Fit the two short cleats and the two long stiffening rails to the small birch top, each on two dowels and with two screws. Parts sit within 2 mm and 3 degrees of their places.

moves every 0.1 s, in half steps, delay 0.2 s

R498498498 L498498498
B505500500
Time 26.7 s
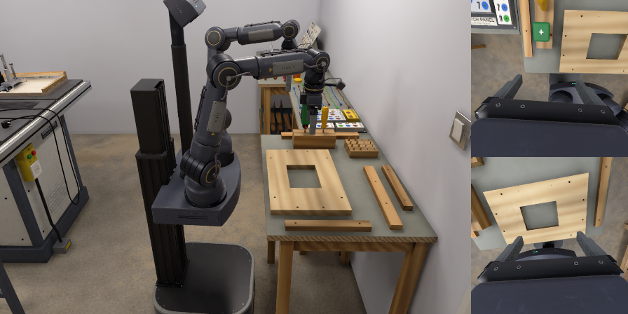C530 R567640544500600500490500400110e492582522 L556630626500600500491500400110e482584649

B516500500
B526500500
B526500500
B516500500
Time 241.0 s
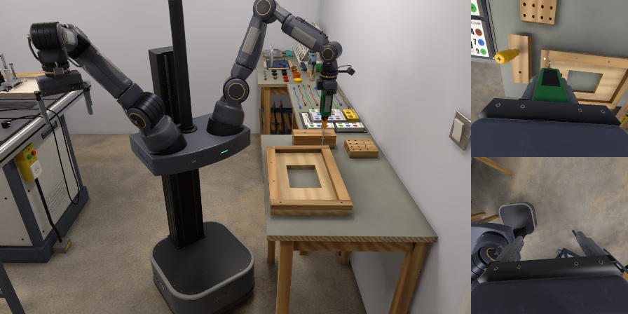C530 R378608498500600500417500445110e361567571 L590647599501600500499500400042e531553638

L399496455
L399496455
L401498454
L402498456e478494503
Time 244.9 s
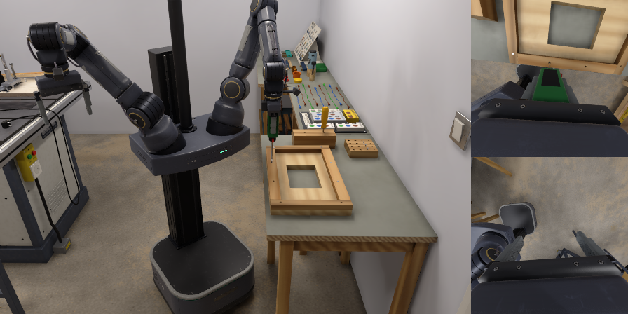C530 R378608498500600500417500445110e361567572 L536657574500600501500501400042e531553637

hold
L502524504
hold
hold
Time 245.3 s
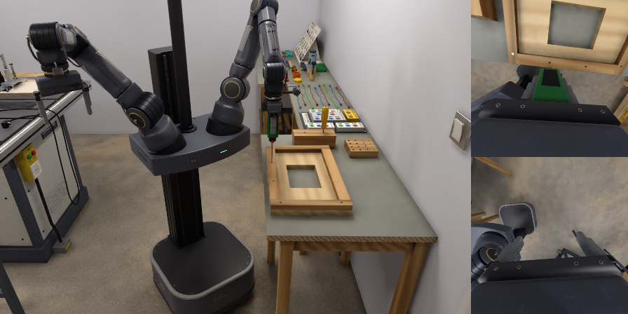C530 R378608498500600500417500445110e361567572 L536657574500600501500501400042e531553637

hold
hold
hold
L500522502
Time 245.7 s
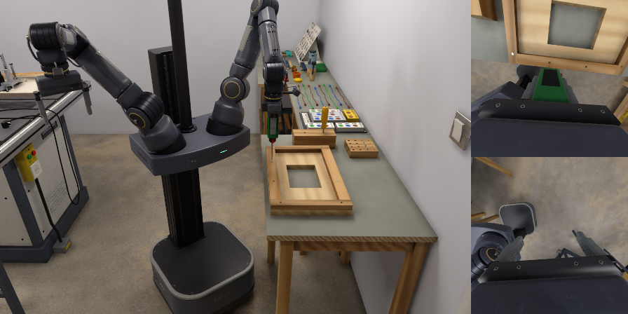C530 R378608498500600500417500445110e361567572 L536658574500600501500501400042e531553637

L500522502
L502524504
hold
hold
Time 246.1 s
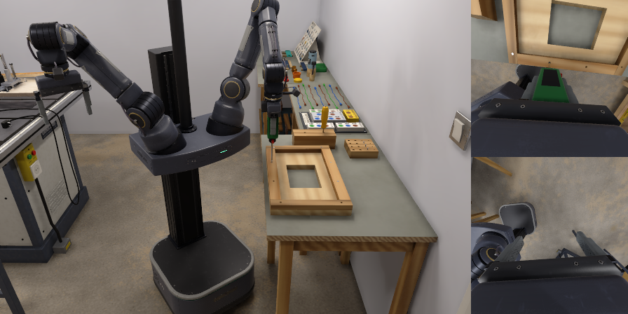C530 R378608498500600500417500445110e361567572 L536658574501600501500501400042e532553636

L502524502
hold
hold
L502524504
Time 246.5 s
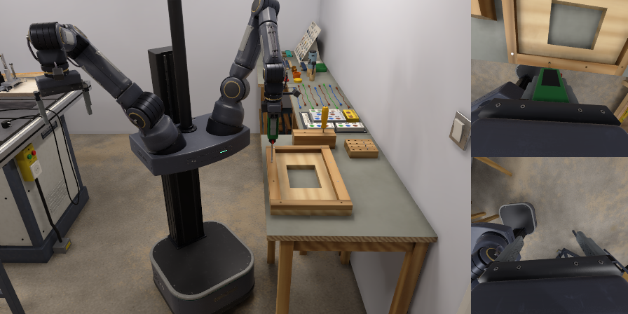C530 R378608498500600500417500445110e361567572 L536659574500600501500501400042e532553636

hold
hold
L502524504
hold
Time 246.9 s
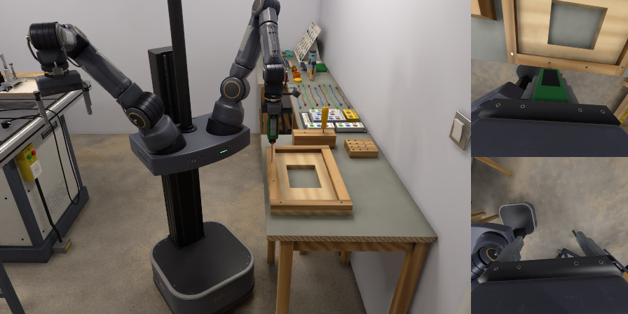C530 R378608498500600500417500445110e361567572 L536659574500600501500501400042e533553636

hold
L502524502
hold
L502524504
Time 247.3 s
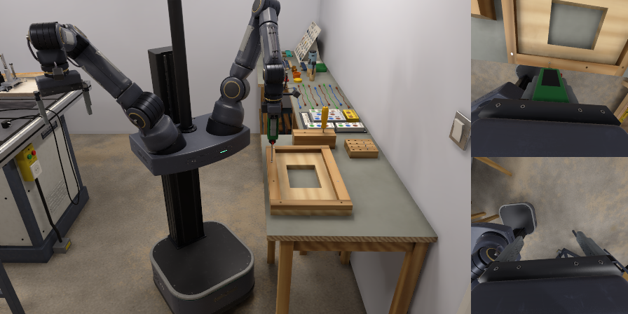C530 R378608498500600500417500445110e361567572 L536659574500600501500501400042e533553636

L502524504
hold
L502524502
hold
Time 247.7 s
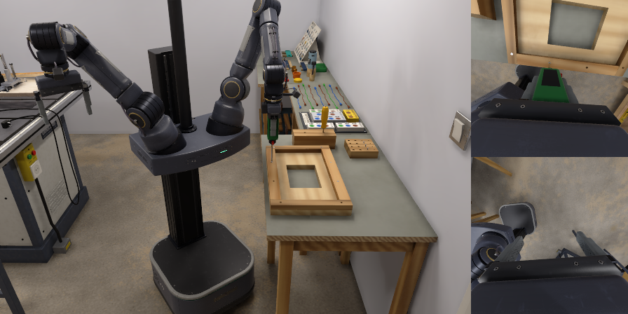C530 R378608498500600500417500445110e361567572 L536660574500600501500501400042e533554636

L502524504
L502524504
L501524504
hold
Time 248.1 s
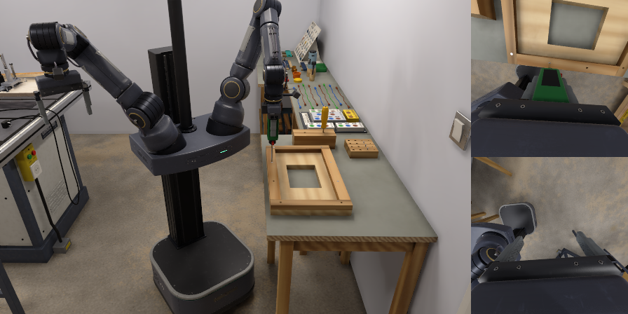C530 R378608498500600500417500445110e361567572 L536660574500600501500501400042e534554636

hold
hold
L502522502
hold
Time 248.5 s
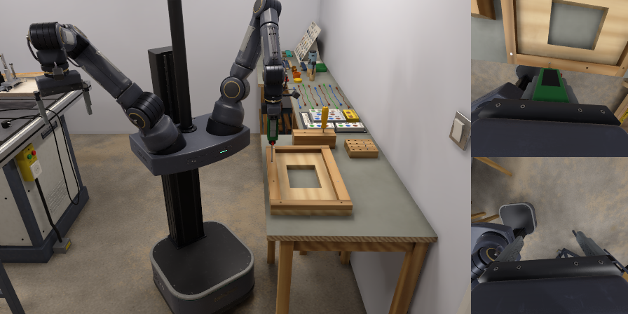C530 R378608498500600500417500445110e361567572 L536660574501600501501501400042e534554635

hold
L502516504
L501506504
L500492502
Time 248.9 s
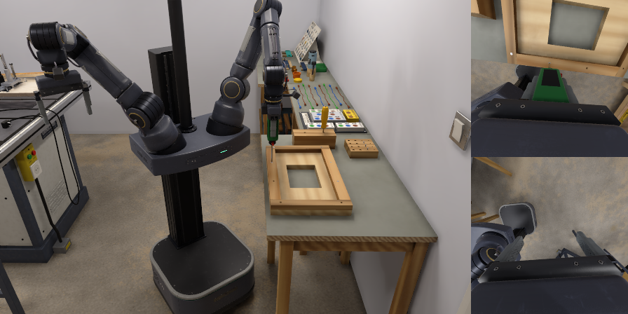C530 R378608498500600500417500445110e361567572 L536660574500600501501501400042e534554635

L500474502
L517468508
L541476517
L568488527
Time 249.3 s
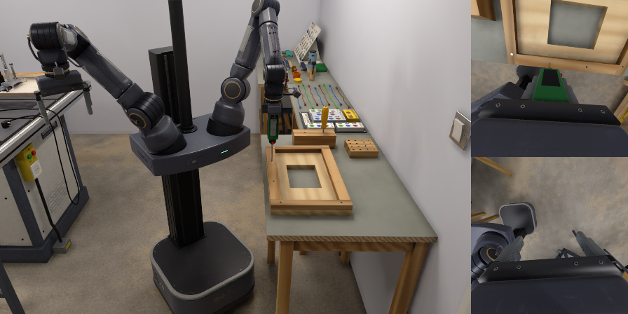C530 R378608498500600500417500445110e361567571 L536659574500600500499500400042e530553637

L589494535
L600498539
L600500541
L602500541
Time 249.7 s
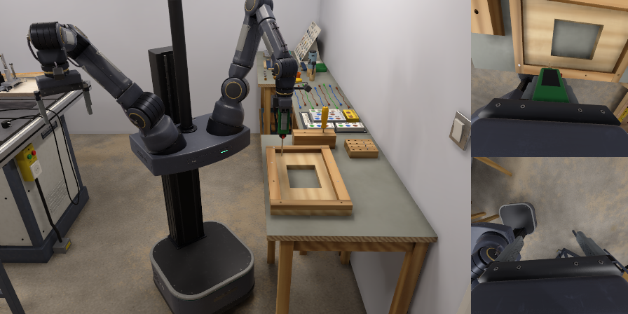C530 R378607498500600500417500445110e361567571 L550655580499600500499500400042e525551639

L604500541
L602500541
L600500539e547522508
L604500541
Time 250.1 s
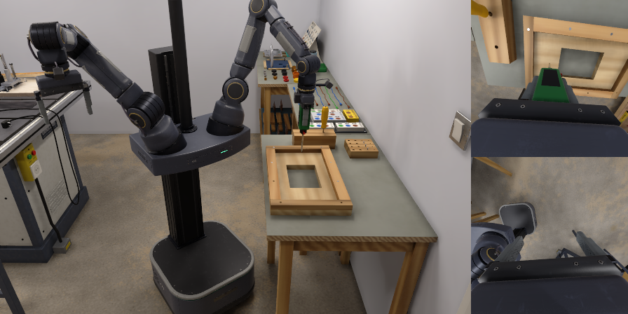C530 R378607498500600500417500445110e361567571 L572655588499600500499500400042e530553638

L604500541
L600500537
L600500539
L602500539
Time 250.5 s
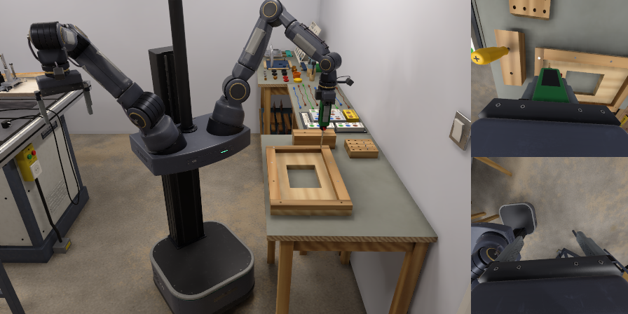C530 R378607498500600500417500445110e361567571 L594656597499600500499500400042e541558640

L600500539
L600500539e559552506
L600498539e559558504
L596498538e556560499
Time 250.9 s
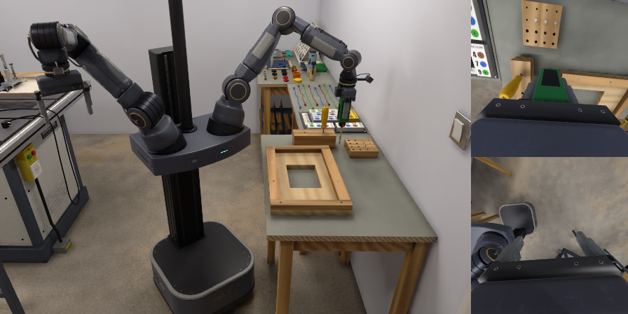C530 R378607498500600500417500445110e361567571 L616656606499600499499499400042e553567641

L591498535
L574500529
L553498519
L530496510
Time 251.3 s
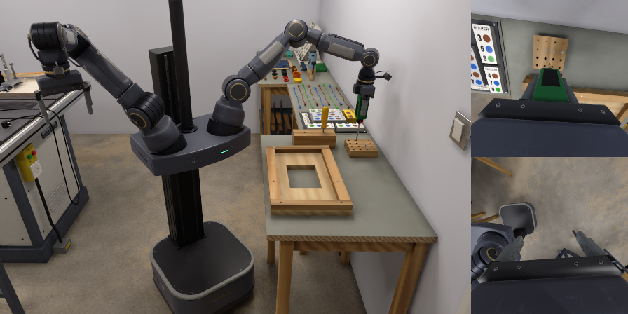C530 R378607498500600500417500445110e361567571 L635656613499600499499499400042e566580641

L511496505
hold
hold
hold
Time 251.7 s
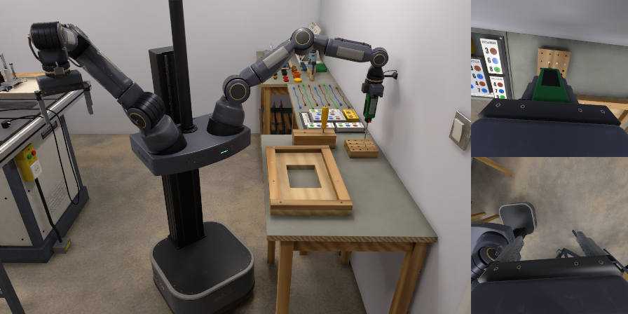C530 R378607498500600500417500445110e361567571 L645657617500600500499500400042e571586639

hold
hold
L496494501
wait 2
L498496500
